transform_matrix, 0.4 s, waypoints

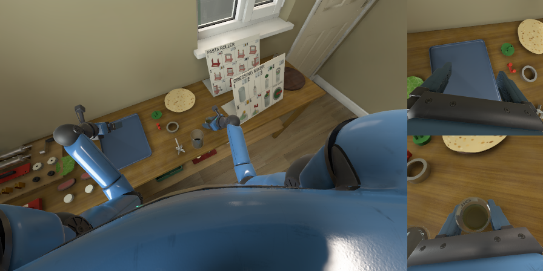R 565 -144 30, 56 43 -71, 61 -79 0, 53. L 548 362 195, 64 -8 -77, -12 -99 0, 94. Base. Camera 93 -14 782, 45 -10 -89, -22 -98 0
right matrix: 0.557 0.614 0.559 0.565 0.433 -0.789 0.435 -0.144 0.709 0.000 -0.706 0.030; gripper: 0.053
left matrix: 0.760 -0.121 0.639 0.548 -0.091 -0.993 -0.079 0.362 0.644 0.002 -0.765 0.195; gripper: 0.094
base: 0.000 0.000 0.000

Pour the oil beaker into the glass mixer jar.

right matrix: 0.520 0.661 0.541 0.558 0.487 -0.750 0.448 -0.139 0.702 0.030 -0.712 0.072; gripper: 0.041
